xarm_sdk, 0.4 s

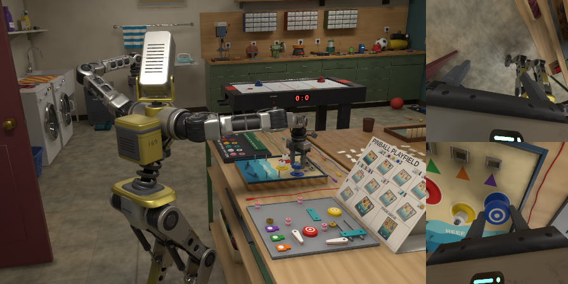R 540 -385 89, 0 0 -100, -26 -97 0, 52. L 294 448 359, 0 0 -100, 0 -100 0, 110. Base. Camera -912 -1145 748, 71 63 -32, 65 -76 -3
right.set_servo_cartesian([539.6, -385.3, 88.8, -180.0, 0.1, -15.2])
right.set_gripper_position(402)
left.set_servo_cartesian([293.9, 447.8, 359.4, -180.0, 0.0, 0.0])
left.set_gripper_position(850)
base.move(0.0, 0.0, 0.0)

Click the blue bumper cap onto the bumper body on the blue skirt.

right.set_servo_cartesian([539.7, -385.8, 92.7, -180.0, 0.0, -15.1])
right.set_gripper_position(502)
left.set_servo_cartesian([293.6, 448.0, 359.1, -180.0, 0.0, 0.0])
base.move(-0.1, 0.0, 0.0)
